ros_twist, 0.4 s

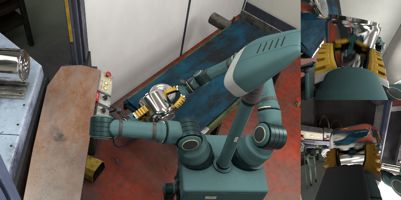R 434 208 299, -33 78 -53, -84 -50 -22, 63. L 346 349 290, 61 -80 0, -18 -13 98, 67. Camera -855 435 1812, 65 -6 -76, -2 -100 6

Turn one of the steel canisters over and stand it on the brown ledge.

right_twist: {linear: {x: -0.043, y: 0.130, z: 0.087}, angular: {x: -0.21, y: 0.61, z: -0.14}}
right_gripper: {position: 0.060}
left_twist: {linear: {x: -0.031, y: 0.140, z: 0.092}, angular: {x: -0.34, y: 0.55, z: 0.27}}
left_gripper: {position: 0.061}
